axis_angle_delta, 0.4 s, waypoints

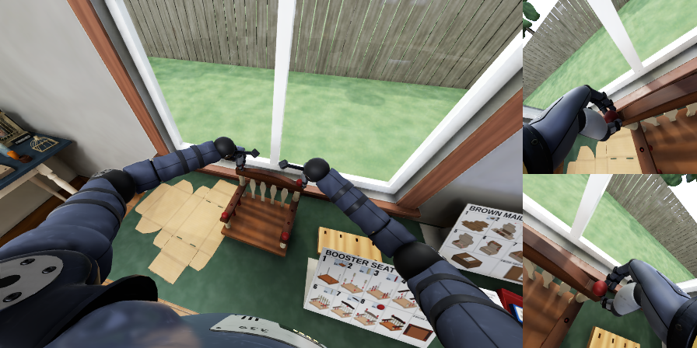R 609 -41 294, 0 0 -100, 100 -5 0, 21, tips 15 29 124, 23 65 125, 7 65 125, -10 40 66, -22 39 59. L 634 247 291, -1 1 -100, -100 -8 1, 17, tips 24 -32 123, 24 -64 125, 5 -65 124, -10 -40 62, -21 -39 56. Base. Head 14 49. Camera 125 20 877, 63 16 -76, 25 -97 0

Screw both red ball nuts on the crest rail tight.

right position: 0.0 0.0 0.0; gripper: 2.0; thumb: 0.0 0.0 0.0; index: 0.0 -0.1 0.0; middle: 0.0 0.0 0.0; ring: 0.0 0.0 0.0; little: 0.0 0.0 0.0
left position: 0.1 0.1 0.3; rotation: -0.01 -0.01 -1.00 36.6; gripper: 0.0; thumb: -1.3 -1.1 -0.4; index: -0.1 0.5 -0.1; middle: 0.2 0.4 -0.1; ring: 0.0 0.0 -0.4; little: 0.0 -0.1 -0.4
base: 0.0 0.0 0.0
head: 0.1 0.0
